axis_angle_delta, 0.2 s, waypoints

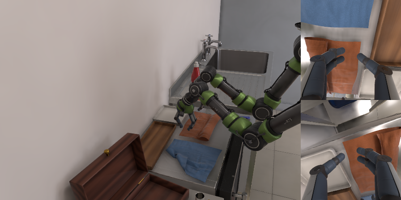R 589 -308 55, -2 0 -100, -94 35 2, 28, tips 0 -23 146, 12 22 147, -12 22 147. L 617 -86 54, -2 1 -100, 99 -16 -2, 29, tips 0 24 145, 12 -22 147, -12 -22 146. Base. Camera 413 1146 856, 27 -85 -46, -96 -28 -5

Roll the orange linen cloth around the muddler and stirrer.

right position: 0.5 -0.2 0.2; rotation: -0.18 -0.97 0.15 1.1; gripper: 2.8; thumb: 0.0 -0.1 0.0; index: 0.0 0.0 0.0; middle: 0.0 0.0 0.0
left position: 0.5 -0.1 0.2; rotation: -0.14 -0.99 0.01 1.1; gripper: 2.9; thumb: 0.0 0.0 0.0; index: 0.0 0.0 0.0; middle: 0.0 0.0 0.0
base: 0.0 0.0 0.0
